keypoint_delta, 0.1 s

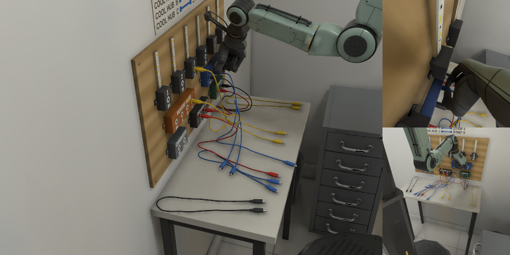R 57 583 1268, -45 88 -15, 39 34 86, 0, tips 19 46 128, 25 69 131, 8 54 75, -14 52 67. Base. Camera 780, -3 53 85, 100 6 0

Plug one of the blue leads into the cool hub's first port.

R495499502500500499500500499t507518491i504479486m500500500r500500500 B500500500
